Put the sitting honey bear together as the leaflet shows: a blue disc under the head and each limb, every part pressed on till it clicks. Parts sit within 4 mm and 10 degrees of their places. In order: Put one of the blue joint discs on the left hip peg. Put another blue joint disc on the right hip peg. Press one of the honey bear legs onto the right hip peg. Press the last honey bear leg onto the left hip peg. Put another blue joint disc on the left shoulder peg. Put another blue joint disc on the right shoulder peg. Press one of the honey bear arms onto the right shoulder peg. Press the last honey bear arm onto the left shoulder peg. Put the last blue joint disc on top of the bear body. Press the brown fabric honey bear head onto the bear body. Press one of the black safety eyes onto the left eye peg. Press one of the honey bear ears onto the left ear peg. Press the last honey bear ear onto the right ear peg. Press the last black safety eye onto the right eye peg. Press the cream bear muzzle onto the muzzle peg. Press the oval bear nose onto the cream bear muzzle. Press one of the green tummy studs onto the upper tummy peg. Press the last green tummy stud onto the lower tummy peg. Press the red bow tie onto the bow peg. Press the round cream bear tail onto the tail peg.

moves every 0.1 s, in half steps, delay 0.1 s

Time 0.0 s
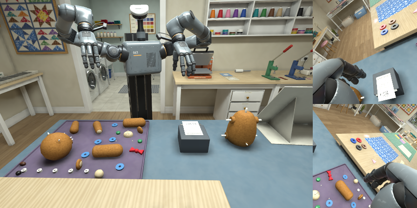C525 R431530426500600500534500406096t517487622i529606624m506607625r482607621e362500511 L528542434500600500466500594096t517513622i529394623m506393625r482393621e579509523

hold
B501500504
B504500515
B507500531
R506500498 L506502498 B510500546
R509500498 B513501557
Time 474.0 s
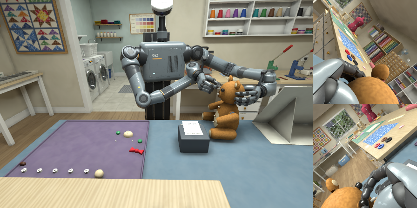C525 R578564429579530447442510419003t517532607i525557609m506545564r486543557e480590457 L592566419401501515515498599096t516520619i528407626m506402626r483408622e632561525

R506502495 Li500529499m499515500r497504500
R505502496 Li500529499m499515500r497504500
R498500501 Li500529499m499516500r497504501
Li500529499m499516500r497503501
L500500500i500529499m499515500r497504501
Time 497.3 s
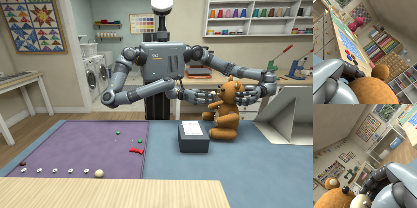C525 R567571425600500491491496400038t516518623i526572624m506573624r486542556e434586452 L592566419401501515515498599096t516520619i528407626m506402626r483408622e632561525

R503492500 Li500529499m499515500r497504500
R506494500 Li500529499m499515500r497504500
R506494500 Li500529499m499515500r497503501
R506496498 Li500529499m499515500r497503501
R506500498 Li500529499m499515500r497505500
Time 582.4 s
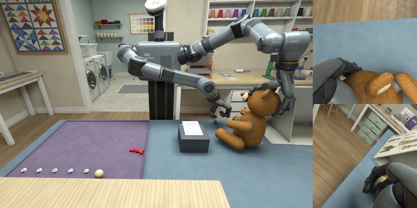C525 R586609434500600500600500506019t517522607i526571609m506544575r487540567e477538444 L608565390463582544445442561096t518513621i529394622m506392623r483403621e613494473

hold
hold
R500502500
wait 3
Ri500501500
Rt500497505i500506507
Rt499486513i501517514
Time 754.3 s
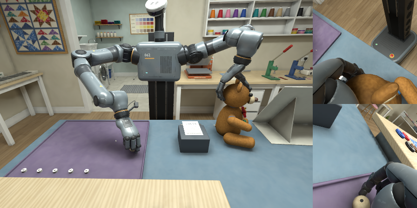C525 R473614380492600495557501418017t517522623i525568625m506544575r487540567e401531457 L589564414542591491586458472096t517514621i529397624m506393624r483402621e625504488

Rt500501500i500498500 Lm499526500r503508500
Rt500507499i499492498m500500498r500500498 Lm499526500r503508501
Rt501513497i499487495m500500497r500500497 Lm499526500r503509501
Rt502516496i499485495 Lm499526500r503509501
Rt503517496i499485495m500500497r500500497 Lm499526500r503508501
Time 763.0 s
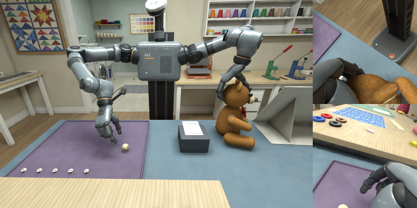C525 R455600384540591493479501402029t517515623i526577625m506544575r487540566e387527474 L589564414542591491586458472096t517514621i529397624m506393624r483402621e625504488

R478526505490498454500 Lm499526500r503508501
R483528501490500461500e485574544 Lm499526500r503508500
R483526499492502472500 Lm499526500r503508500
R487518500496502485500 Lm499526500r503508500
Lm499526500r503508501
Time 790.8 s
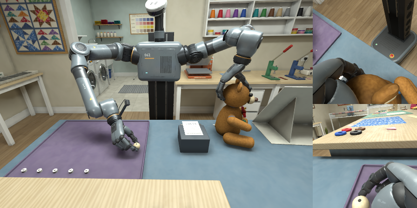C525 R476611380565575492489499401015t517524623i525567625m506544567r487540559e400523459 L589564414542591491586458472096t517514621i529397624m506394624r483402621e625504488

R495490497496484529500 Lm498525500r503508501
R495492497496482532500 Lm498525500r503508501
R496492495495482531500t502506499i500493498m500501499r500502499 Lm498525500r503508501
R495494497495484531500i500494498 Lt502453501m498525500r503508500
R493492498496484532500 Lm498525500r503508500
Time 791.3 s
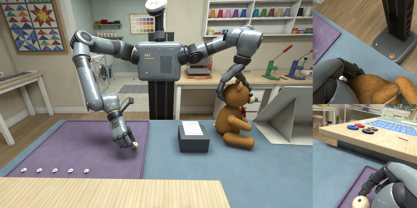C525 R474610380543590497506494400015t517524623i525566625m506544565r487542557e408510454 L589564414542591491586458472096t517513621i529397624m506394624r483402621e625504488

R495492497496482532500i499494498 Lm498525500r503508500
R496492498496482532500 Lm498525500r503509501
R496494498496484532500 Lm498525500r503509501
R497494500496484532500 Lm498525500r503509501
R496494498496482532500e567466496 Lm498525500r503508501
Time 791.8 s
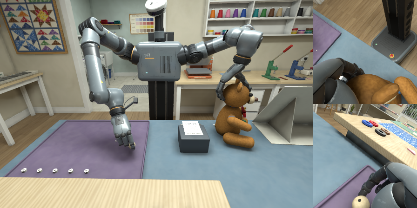C525 R471608379514599498524495403015t517524623i525566624m506545564r486543557e424496450 L589564414542590491586458472096t517514621i529397624m506394624r483402621e625504488

R493494498495484531500 Lm498525500r503508501
R493494498496488532500e546482498 Lm498525500r503508501
R494496500496492535500t501508498i499492498e543488498 Lm498525500r503508501
R496498498494500536500t501510498i499490498m500500499e539494496 Lm498525500r503508500
R497502500494510534500t502511498i499489497e533504493 Lm498525500r503508500
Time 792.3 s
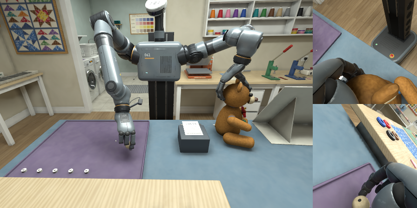C525 R469607378484599495536501407015t517524623i525566624m506545564r486543557e439489449 L589564414542591491586458472096t517514621i529397624m506394624r483402621e625504488

R499502498495516531500t502513497i499487496e529510491 Lm498525500r503508500
R497504500496518532500t503514497i499486496e529516488 Lm498525500r503509501
R496504498494516534500t502512498i499488497e528522487 Lm498525500r503509501
R496506498493516532500t503513497i499487496e530528485 Lm498525500r503509501
R497506500495518531500t503514497i499486495e531534484 Lm498525500r503508501
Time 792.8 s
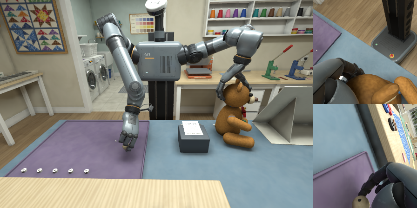C525 R466608378454588495521505402014t517525623i525566625m506545563r486543557e447493446 L589564414542591491586458472096t517514621i529397624m506394624r483402621e625504488

R496504501496516532500e531536484 Lm498525500r503508501
R494506500494516534500e530540485 Lm498525500r503508501
R495506497493516532500t502512498i499488497r500500499e530546485 Lm498525500r503508500
R495506497495516531500t502513497i499487496e528550487 Lm498525500r503508500
R495506497496516532500t503514497i499486496e528558487 Lm498525500r503508500
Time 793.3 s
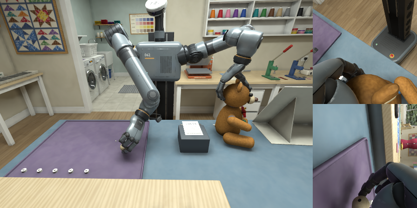C525 R464609377429571500504504400014t517525623i525566625m506545563r486543556e455503442 L589564414542591491586458472096t517514621i529397624m506394624r483402621e625504488

R494506500495516531500e528558490 Lm498525500r503509501
R494506500495514528500t503512497i499487496e525558492 Lm498525500r503509501
R494510500495512522500t502511498i499489497 Lm498525500r503509501
R497518500498506513500t502512497i499487496e512540498 Lm498525500r503508501
R498516501500502506500t502511498i499489497e500528497 Lm498525500r503508501
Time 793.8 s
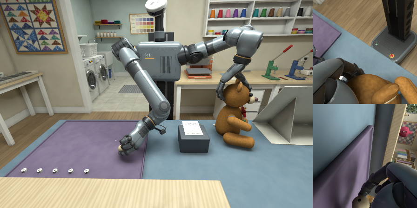C525 R462611377415551509490500401014t518525624i525566625m506545563r486543556e462518439 L589564414542591491586458472096t517514621i529397624m506394624r483402621e625504488

Rt501506499i499493498 Li497538501m498525500r503508501
Rt501505499i499494498r500500501 Lm498525500r503508501
Lm498525500r503508500
Rt502506499m500500501 Lm498525500r503508500
R500502500 Lm498525500r503508500
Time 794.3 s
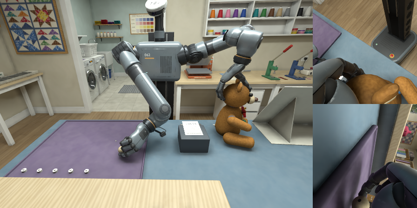C525 R462612377414550509489500401015t517524624i525566624m506545563r486543557e462522439 L589564414542591491586458472096t517514621i529397624m506394624r483402621e625504488

R500504500e494506500 Lm498525500r503509501
R498506501e487512498 Lm498525500r503509501
R497506500e489510499 Lm498525500r503509501
R500506500e493512498 Lm498525500r503508501
R498500501t501507498e503498500 L498494501m498525500r503508501
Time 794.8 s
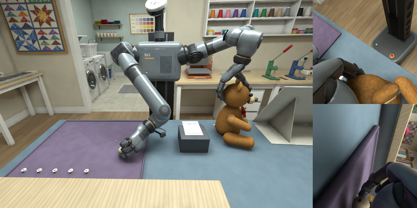C525 R462613377414550509490500401015t518524624i525566624m506545564r486543557e460524439 L589564414542591491586458472096t517514621i529397624m506394624r483402621e625504488

R498498501t502508498i500493498e504492502 Lm498525500r503508501
Rm500500499 Lm498525500r503508501
Lm498525500r503508500
Lm498525500r503508500
Lm498525500r503508500
Rt501506500i499494499 Lm498525500r503509501
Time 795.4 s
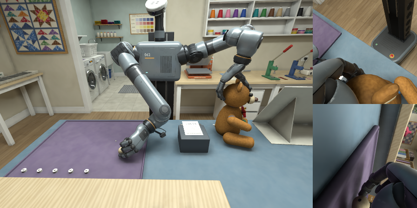C525 R462613377414550509490500401015t518524623i525566624m506545563r486543557e460523439 L589564414541591491586458472096t517513621i529397624m506394624r483402621e625503488

Rt501504499i500496499 Lm498525500r503509501
Rt500501500i500499500 Lm498525500r503509501
Rt500499500i500501500 Lm498525500r503508501
Rt500499500i500501500 Lm498525500r503508501
Rt500498500i500502500 Lm498525500r503508501
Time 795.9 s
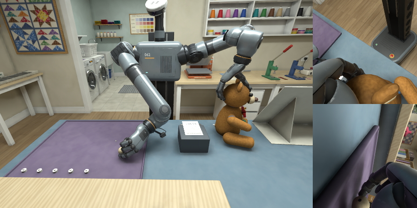C525 R462613377414550509490500401017t518523624i525568625m506545563r486543557e460523439 L589564414541591491586458472096t517513621i529397624m506394624r483402621e625503488

Rt500497500i500502500 Lm498525500r503508500
Rt500493500i501507500m500499503r500499502 Lm498525500r503508500
Ri501508500m500499507r500498506 Lm498525500r503508500
Ri501507500m500498507r500498507 Lm498525500r503509501
Rt499498500m500500506r500499506 Lm498525500r503509501
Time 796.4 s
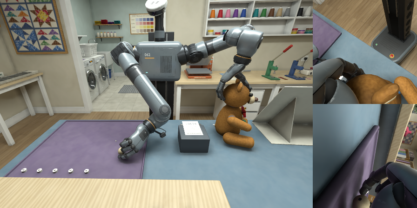C525 R462613377414550509490500401027t518516624i526575625m506544568r487541561e460523439 L589564414542591491586458472096t517513621i529397624m506394624r483402621e625503488

Rm500500505r500499504 Lm498525500r503509501
Rm500501504 Lm498525500r503508501
Rt500499500 Lm498525500r503508501
Rr500500501 Lm498525500r503508501
Lm498525500r503508500
Lm498525500r503508500
Lm498525500r503508500
Lm498525500r503509501
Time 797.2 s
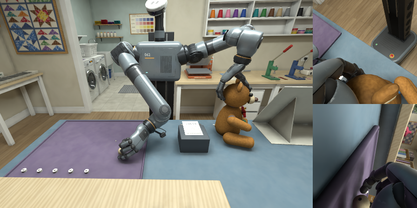C525 R462613377414550509490500401030t517514624i526578625m506544575r487540567e460523439 L589564414542591491586458472096t517513621i529397624m506394624r483402621e625503488

R498494501 Lm498525500r503509501
R498476501e483488499 Lm498525500r503509501
R498460501e475480498 Lm498525500r503508501
R498456501 Lm498525500r503508501
R500462503 Lm498525500r503508501
R500480503 L498496501m498525500r503508501
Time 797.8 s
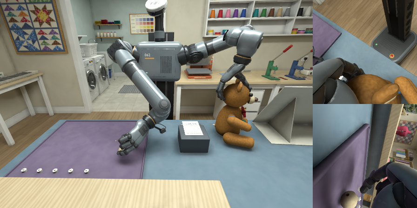C525 R462606377414550509490500401030t517514624i526578625m506544575r487540567e456519439 L589563414542591491586458472096t517513621i529397624m506394624r483402621e625504488

R500494500 Lm498525500r503508500
Lm498525500r503508500
Lm498525500r503508500
Ri500501500 Lt501452500m498525500r503509501
Rt500496501i501506502m500500507 Lm498525500r503509501
Rt500487501i501514501m500504525 Lm498525500r503509501
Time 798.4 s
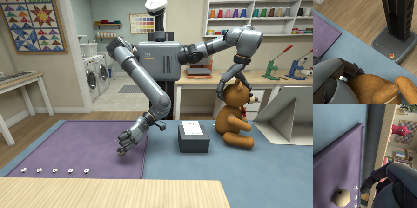C525 R462604377414550509490500401030t517514624i526578625m506544575r487540567e456517439 L589563414542591491586458472096t517513621i529397624m506394624r483402621e625504488

Rt500479500i502522500m500529544 Li497538501m498525500r503509501
Rt500478498i502520498m500553541 Li497538501m498526500r503509501
Rt500485497i501514497m500553523 Li497538501m498526500r503509501
Rm500537505 Lm498526500r503509501
Rm500517499 Lm498526500r503509501
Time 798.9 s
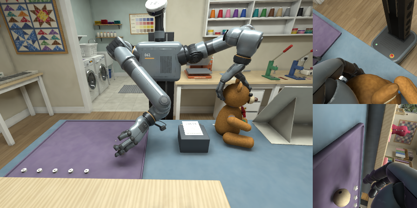C525 R462604377414550509490500401090t517490623i529604624m506590625r487540567e456517439 L589563414542591491586458472096t517513621i529397623m506393624r483402621e625504488

Lm498526500r503509501
Lm498526500r503508501
R498498501499500498500t500509502i500497501m500496500 Lm498526500r503508501
R496496501498500486500t500514502i499492501m500490500 Lm498526500r503508501
R496492501498500473500t500517501i499488500m500487500 Lm498526500r503508501
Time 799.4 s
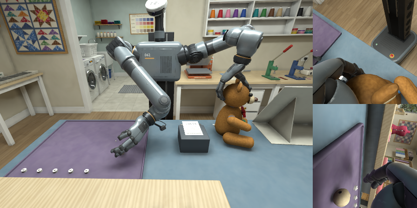C525 R462604377415552509490500401095t517492623i529603625m506604624r487540567e456517439 L589563414542591491586458472096t517513622i529397623m506393624r483402621e625504488

R493488501496502464500t500512500i499490499m500487500 Lt501453500m498526500r504508501
R492488499495502460500t500510499m500487500 Lm498526500r504508501
R493488501495502457500t500507500i499494499m500488500 Lm498526500r504508501
R491488502497502456500t500507500i499489500m500494500 Lm498526500r504508501
R490488501497502456500i499494500m500495500 Lm498526500r504508501
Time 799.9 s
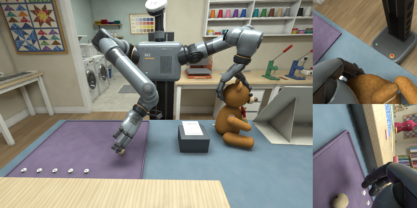C525 R462602377439579507488499401059t517510623i527588624m506584624r487540567e440509441 L589563414541591491586458472096t517513622i529397623m506393624r483402621e625504488

R490490501495502457500i499494500m500497500 Lm498526500r504508501
R490492501495502457500i500499500m500499500 Lm498526500r504508501
R488494502495500454500t500507500i500496500m500497500r500500498 Lm498526500r504508501
R487498503495500454500t500501500i500499500m500499500r500501500 Lm498526500r504508500
R487502503495502457500t500507500i500496500m500496500r500500499 Lm498526500r504508500
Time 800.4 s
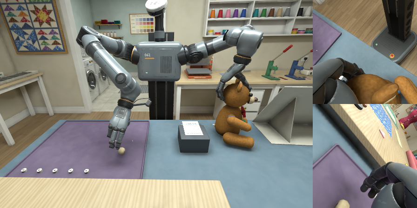C525 R460600377477597503487500401047t517516624i527580624m506580624r487540566e419505449 L589563414541591491586458472096t517513622i529397623m506393624r483402621e625504488

R485506504495502457500t500497500i500500501m500500501r500500501 Lm498526500r504508501
R484508503494500455500i500501500m500501500 Li497539501m498526500r504509501
R483510504494500455500i500501500 Li497539501m498526500r504509501
R483512504495500457500 Li497539501m498526500r504508501
R485512504495500457500 Lm498526500r504508501
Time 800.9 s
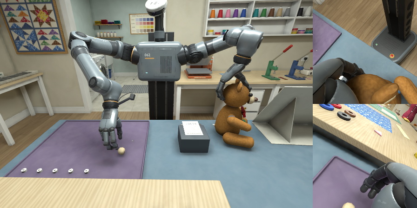C525 R458602377517598497486500401049t517515624i527580625m506580624r487540566e402510459 L589563414541591491586458472096t517513622i529397623m506393624r483402621e625504488

R485512504495500457500 Li497539501m498526500r504508501
R487510506496500461500 Li497539501m498526500r504508501
R487508503495500470500 Li497539501m498526500r504508501
R492504499496502483500 Li497539501m498526500r504508501
R497502500 Li497539501m498526500r504508500
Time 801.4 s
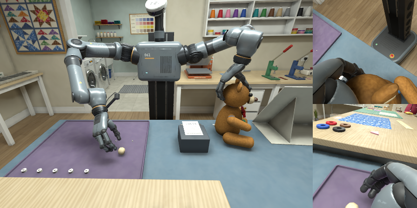C525 R456604378547588493486500401049t517514624i527579625m506580624r487540566e392518468 L589563414541591491586458472096t517513622i529397623m506393624r483402621e625504488

Li497539501m498526500r504508500
Li497539501m498526500r504508500
Li497539501m498526500r504509501
Li497539501m498526500r504509501
R504508499 Li497539501m498526500r504509501
R513520497 Li497539501m498526500r504509501
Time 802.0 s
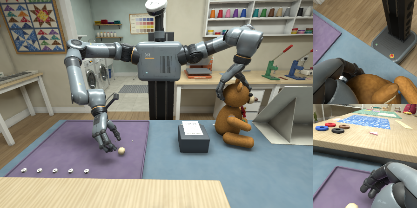C525 R456605378550586492485500401049t517514624i527579625m506580624r487540566e392519468 L589563414542591491586458472096t517513622i529397623m506393624r483402621e625504488

R519528497 Li497539501m498526500r504509501
R519530494e519508476 Li497539501m498526500r504509501
R515526496501500502500e519508476 Li497539501m498526500r504509501
R512518498 Li497539501m498526500r504509501
R506512500 Li497539501m498526500r504508501
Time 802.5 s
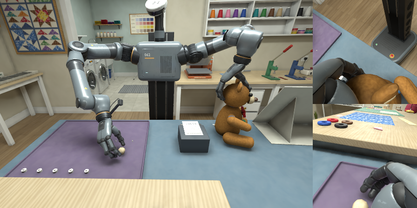C525 R460611377550587493485500401049t517514624i527579625m506580624r487540566e396521463 L589563414541591491586458472096t517513621i529397623m506393624r483402621e625503488

Li497539501m498526500r504508501
Li497539501m498526500r504508501
Li497539501m498526500r504508501
Li497539501m498526500r504508501
Rt500506500i500495500m500495500 Li497539501m498526500r504508501
Li497539501m498526500r504508501
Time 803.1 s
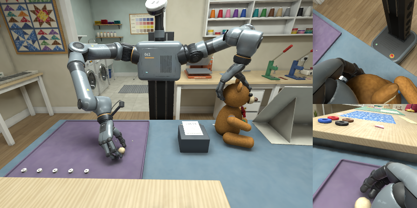C525 R461613377549587493485500401049t517514624i527579625m506580624r487540566e396522462 L589563414542591491586458472096t517513622i529397623m506393624r483402621e625503488

Ri500495500 Li497539501m498526500r504508500
Rt500504500i500495500m500496500 Li497539501m498526500r504508500
Rt500504500i500495500m500496500 Li497539501m498526500r504508500
Rt500504500i500495500m500496500 Li497539501m498526500r504509501
Rt500504500i499495500m500496500 Li497539501m498526500r504509501
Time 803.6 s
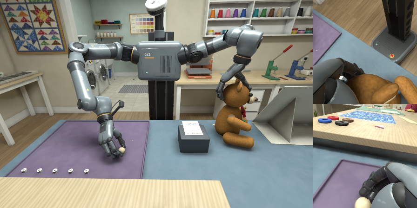C525 R461613377549587493485500401033t517522624i526571625m506572624r487540566e396522462 L589563414542591491586458472096t517513622i529397623m506393624r483402621e625503488

Rt500504500i499495500m500496500 Li497539501m498526500r504509501
Rt500504500i499495500m500496500 Li497539501m498526500r504509501
Rt500499500i500499500m500496501 Li497539501m498526500r504509501
Rt500499500m500496501 Li497539501m498526500r504509501
Rt500504499i500496499m500500499 Li497539501m498526500r504509501
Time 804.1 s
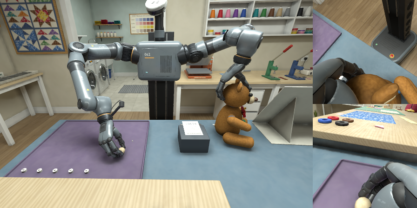C525 R461613377549587493485500401027t517523624i525567625m506567625r487540566e396522462 L589563414542591491586458472096t517513622i529397623m506393624r483402621e625503488

Rt501510498i500494499m500499499r500500499 Li497539501m498526500r504509501
Rt501515497i499492498m500497498r500500497 Li497539501m498526500r504508501
Rt502515497m500495498 Li497539501m498526500r504508501
Rt503525492i499486496m500489496r500500497 Li497539501m498526500r504508501
Rt505539483i498478492m500482492r500500497 Lt500454500i497539501m498526500r504508501
